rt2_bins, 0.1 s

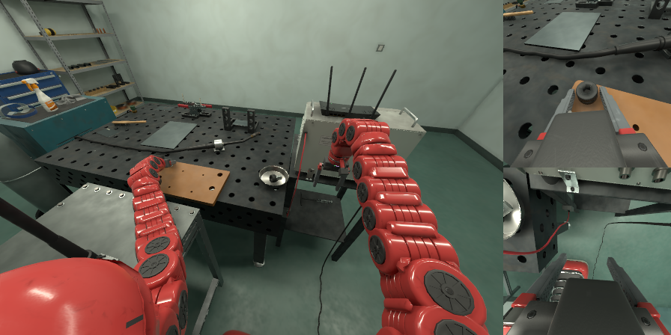R 717 -157 107, 0 0 -100, 0 -100 0, 80. L 746 650 43, 75 33 -58, 40 -91 0, 48. Camera 167 24 631, 73 19 -65, 25 -97 0

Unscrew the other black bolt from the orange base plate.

0 128 128 128 128 128 128 0 127 129 128 129 128 128 102
